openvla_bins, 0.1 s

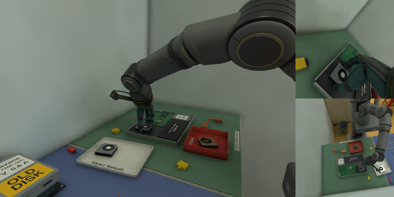R -10 99 652, -4 97 26, 40 -22 89, 52, tips 13 6 104, 17 71 105, 4 71 105. Base. Camera 284, 2 -97 -26

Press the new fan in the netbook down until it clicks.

128 128 128 128 128 128 180 128 129 128 128 128 128 128 128 128 128 128 128
